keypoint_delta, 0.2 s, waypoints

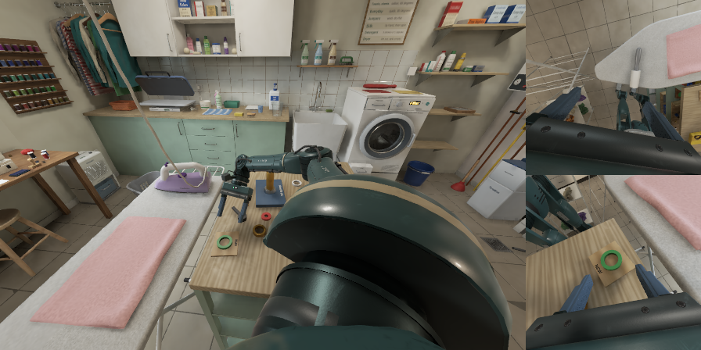R -122 487 462, -25 71 -66, -94 -1 35, 76. L -515 138 -149, 0 100 0, 53 0 85, 110. Base. Head -58 33. Camera 565, 0 55 84, 100 0 0

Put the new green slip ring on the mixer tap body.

R498514480
